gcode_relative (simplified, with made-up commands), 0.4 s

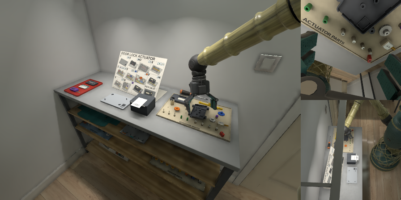R 590 -358 94, -38 -7 -92, -21 -96 17, 112. Base. Camera 138 -16 490, 82 -14 -55, -17 -98 0

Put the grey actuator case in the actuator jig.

G91 G1 X19.0 Y-4.7 Z-15.2 A-3.1 B-4.3 C-4.8 S111.9
